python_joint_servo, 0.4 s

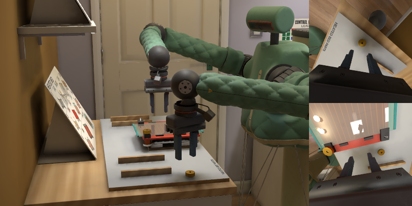R joints 111 4 -97 94 -69 83 -3, 638 263 103, 0 0 -100, 100 1 0, 41. L joints -33 95 42 102 96 -98 -51, 626 692 75, 0 0 -100, 91 41 0, 41. Torso joints 485. Base. Camera 872 1803 501, -13 -96 -23, -99 14 -1
right.servo_j([1.941, 0.062, -1.699, 1.643, -1.210, 1.445, -0.049])
right.gripper.move(0.041)
left.servo_j([-0.572, 1.654, 0.735, 1.778, 1.668, -1.706, -0.886])
left.gripper.move(0.041)
torso.move(0.485)
base.move(0.000, 0.000, 0.000)

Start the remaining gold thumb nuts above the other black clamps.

right.servo_j([1.877, 0.082, -1.662, 1.606, -1.271, 1.499, -0.702])
left.servo_j([-0.556, 1.618, 0.731, 1.761, 1.639, -1.727, -0.866])
